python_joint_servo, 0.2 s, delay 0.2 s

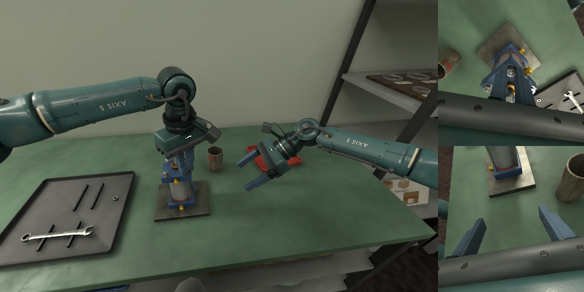R joints 71 52 -82 89 -55 58 -70, 493 -139 94, -1 77 -64, 100 0 -1, 85. L joints 95 17 -89 87 -86 93 -73, 469 27 166, 0 1 -100, -59 81 1, 13. Torso joints 409. Base. Camera 115 -11 500, 79 -10 -61, -13 -99 0
right.servo_j([1.238, 0.909, -1.429, 1.553, -0.953, 1.013, -1.223])
right.gripper.move(0.085)
left.servo_j([1.657, 0.293, -1.557, 1.525, -1.492, 1.628, -1.279])
left.gripper.move(0.013)
torso.move(0.409)
base.move(0.000, 0.000, 0.000)

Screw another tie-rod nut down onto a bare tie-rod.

right.servo_j([1.237, 0.909, -1.429, 1.553, -0.952, 1.013, -1.224])
left.servo_j([1.633, 0.294, -1.526, 1.521, -1.508, 1.646, -2.271])
left.gripper.move(0.010)
